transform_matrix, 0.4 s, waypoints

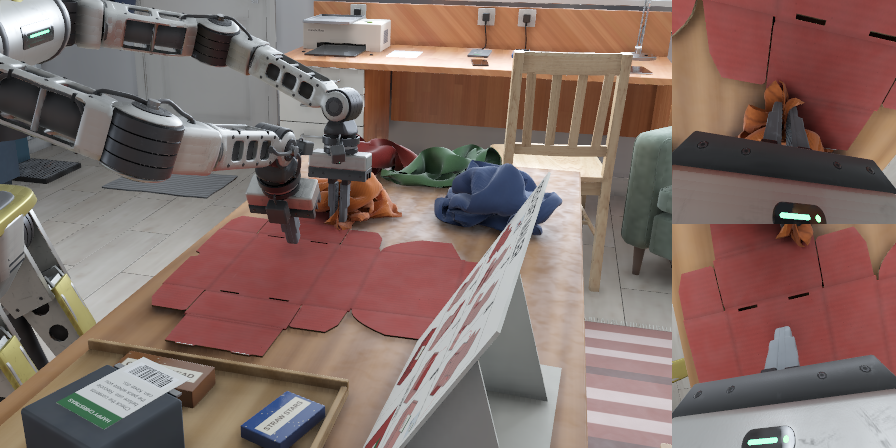R 480 71 42, 11 45 -88, 97 -23 0, 0. L 556 218 27, -2 -10 -99, -96 27 0, 8. Base. Camera 579 -1168 534, -2 93 -35, 100 2 1
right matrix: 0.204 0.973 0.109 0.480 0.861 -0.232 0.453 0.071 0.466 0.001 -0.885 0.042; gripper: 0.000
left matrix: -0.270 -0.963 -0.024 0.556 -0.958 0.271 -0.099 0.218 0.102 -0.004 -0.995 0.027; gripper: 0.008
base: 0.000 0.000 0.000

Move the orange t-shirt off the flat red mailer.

right matrix: 0.198 0.966 0.167 0.504 0.731 -0.259 0.632 0.193 0.654 -0.003 -0.757 0.026
left matrix: -0.252 -0.965 -0.066 0.555 -0.933 0.261 -0.248 0.220 0.256 0.000 -0.967 0.025; gripper: 0.005
